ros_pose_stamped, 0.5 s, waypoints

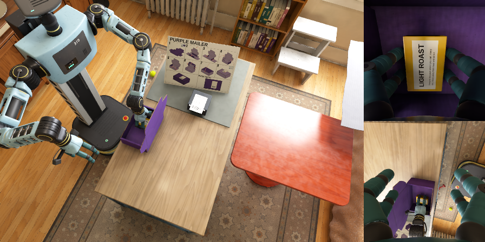R 477 -351 1123, 25 7 -97, -93 -25 -26, 86, tips 19 -51 131, 19 51 131, -19 51 131, -19 -51 131. L 488 7 808, 17 3 -98, 21 -98 0, 58, tips 19 38 130, 19 -37 131, -19 -37 131, -19 38 131. Base. Camera 938 -406 2094, -20 38 -90, 84 55 5
right_pose: {position: {x: 0.4768, y: -0.3510, z: 1.1228}, orientation: {x: -0.787, y: 0.602, z: -0.082, w: 0.104}}
right_gripper: {position: 0.0857}
right_thumb: {thumb_x: 0.0186, thumb_y: -0.0509, thumb_z: 0.1309}
right_index: {index_x: 0.0186, index_y: 0.0510, index_z: 0.1310}
right_middle: {middle_x: -0.0186, middle_y: 0.0509, middle_z: 0.1310}
right_ring: {ring_x: -0.0186, ring_y: -0.0513, ring_z: 0.1311}
left_pose: {position: {x: 0.4884, y: 0.0065, z: 0.8075}, orientation: {x: -0.991, y: -0.104, z: -0.087, w: 0.008}}
left_gripper: {position: 0.0584}
left_thumb: {thumb_x: 0.0187, thumb_y: 0.0379, thumb_z: 0.1304}
left_index: {index_x: 0.0186, index_y: -0.0368, index_z: 0.1308}
left_middle: {middle_x: -0.0186, middle_y: -0.0367, middle_z: 0.1307}
left_ring: {ring_x: -0.0186, ring_y: 0.0377, ring_z: 0.1307}
base: {forward: 0.0000, left: 0.0000, turn_left: 0.000}

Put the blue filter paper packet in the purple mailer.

right_pose: {position: {x: 0.4766, y: -0.3509, z: 1.1231}, orientation: {x: -0.787, y: 0.602, z: -0.082, w: 0.104}}
right_gripper: {position: 0.0858}
right_thumb: {thumb_x: 0.0186, thumb_y: -0.0515, thumb_z: 0.1305}
right_index: {index_x: 0.0186, index_y: 0.0515, index_z: 0.1305}
right_middle: {middle_x: -0.0186, middle_y: 0.0512, middle_z: 0.1310}
right_ring: {ring_x: -0.0186, ring_y: -0.0514, ring_z: 0.1309}
left_pose: {position: {x: 0.4879, y: 0.0059, z: 0.8312}, orientation: {x: -0.991, y: -0.104, z: -0.087, w: 0.008}}
left_gripper: {position: 0.0632}
left_thumb: {thumb_x: 0.0187, thumb_y: 0.0407, thumb_z: 0.1304}
left_index: {index_x: 0.0186, index_y: -0.0401, index_z: 0.1308}
left_middle: {middle_x: -0.0186, middle_y: -0.0397, middle_z: 0.1307}
left_ring: {ring_x: -0.0186, ring_y: 0.0397, ring_z: 0.1307}
base: {forward: 0.0000, left: -0.0001, turn_left: 0.000}
